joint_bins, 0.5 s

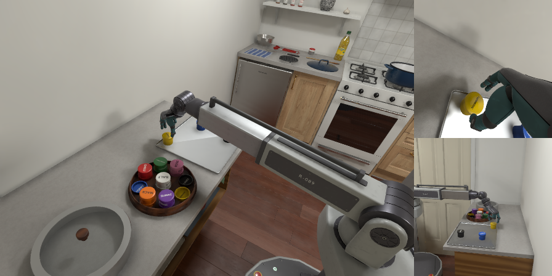R joints 31 93 236 -10 -58 17, 753 -433 937, 0 1 -100, 71 -71 -1, 64, tips 15 8 122, 23 88 123, 6 87 123, -9 32 79, -18 32 70. Torso joints 601. Camera 508 419 1565, 5 -80 -60, -99 -13 9

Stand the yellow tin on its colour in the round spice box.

128 127 128 128 129 128 177 128 128 128 128 128 128 128 128 128 128 128 128 128 128 128 128
